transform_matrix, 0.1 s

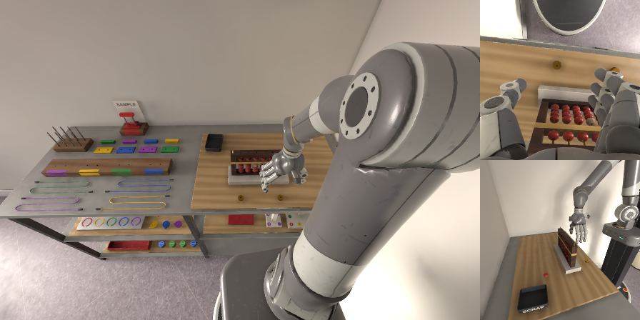R 422 -93 132, 0 1 -100, 8 100 1, 125, tips 0 -77 176, 30 72 178, 0 71 178, -30 72 178. Base. Camera 17 145 774, 65 -10 -76, -15 -99 0
matrix: -0.997 0.080 0.003 0.422 0.080 0.997 0.006 -0.093 -0.002 0.006 -1.000 0.132; gripper: 0.125; thumb: 0.000 -0.077 0.176; index: 0.030 0.072 0.178; middle: 0.000 0.071 0.178; ring: -0.030 0.072 0.178
base: 0.000 0.000 0.000

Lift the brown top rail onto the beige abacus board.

matrix: -0.952 0.307 0.003 0.434 0.307 0.952 0.015 -0.087 0.002 0.015 -1.000 0.181; gripper: 0.110; thumb: 0.000 -0.071 0.176; index: 0.030 0.061 0.178; middle: 0.000 0.060 0.178; ring: -0.030 0.060 0.178
